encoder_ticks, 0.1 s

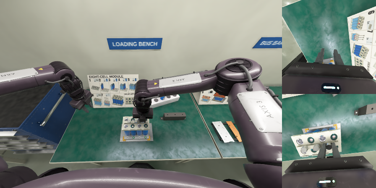R joints 97 10 -111 101 -69 3 -1, 405 10 178, 0 0 -100, 2 -100 0, 19. L joints 120 65 -132 106 -72 8 22, 447 358 226, 0 0 -100, 96 -27 0, 31. Torso joints 884. Base. Camera 136 7 742, 66 3 -75, 5 -100 0
3153,2161,782,3192,1264,2081,2034,19,3412,2782,544,3251,1225,2138,2298,31,884,0,0,2048

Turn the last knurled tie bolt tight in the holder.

3129,2164,795,3183,1249,2062,2331,0,3403,2781,542,3249,1236,2132,2298,31,890,0,0,2048
